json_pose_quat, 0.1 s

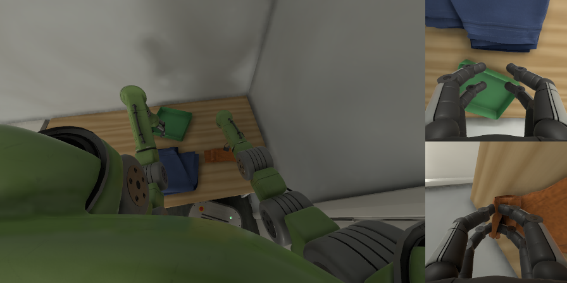R 436 -87 57, -37 -65 -66, 32 58 -75, 0, tips 18 -6 148, 18 10 146, -18 6 145, -18 -10 148. L 403 406 156, 0 1 -100, -41 91 1, 32, tips 18 24 147, 18 -24 146, -18 -24 146, -18 24 146. Base. Camera 97 19 788, 46 12 -88, 26 -97 0
{"right": {"position": [0.436, -0.087, 0.057], "rotation": [0.107, -0.231, -0.882, 0.397], "gripper": 0.000, "thumb": [0.018, -0.006, 0.148], "index": [0.018, 0.010, 0.146], "middle": [-0.018, 0.006, 0.145], "ring": [-0.018, -0.010, 0.148]}, "left": {"position": [0.403, 0.406, 0.156], "rotation": [0.001, 0.210, -0.978, -0.003], "gripper": 0.032, "thumb": [0.018, 0.024, 0.147], "index": [0.018, -0.024, 0.146], "middle": [-0.018, -0.024, 0.146], "ring": [-0.018, 0.024, 0.146]}, "base": [0.000, 0.000, 0.000]}

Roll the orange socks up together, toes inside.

{"right": {"position": [0.442, -0.078, 0.049], "rotation": [0.111, -0.227, -0.875, 0.414], "thumb": [0.018, 0.025, 0.128], "index": [0.018, -0.029, 0.120], "middle": [-0.018, -0.028, 0.121], "ring": [-0.018, 0.031, 0.119]}, "left": {"position": [0.403, 0.405, 0.156], "index": [0.018, -0.025, 0.146], "middle": [-0.018, -0.025, 0.146]}}
